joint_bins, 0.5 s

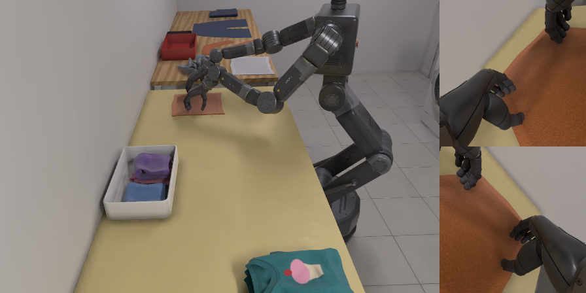R joints 65 -5 -53 27 52 -42 -14, 678 25 26, 7 3 -100, 80 59 7, 49, tips 15 15 125, 21 79 125, 4 79 125, -13 79 122, -27 82 109. L joints 36 13 -25 80 3 -71 31, 610 191 26, 7 3 -100, -99 -15 -7, 50, tips 15 -15 124, 21 -79 125, 4 -79 125, -13 -80 122, -28 -82 109. Torso joints 304. Base. Camera -77 1695 823, 30 -79 -53, -94 -34 -3

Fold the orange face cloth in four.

131 118 133 103 136 138 110 132 128 128 128 128 128 128 128 128 128 128 128 128 128 128 128 127 127 127 121 127 136 129 132 128 128 128 128 128 128 128 128 128 128 128 128 128 128 128 128 128 128 128
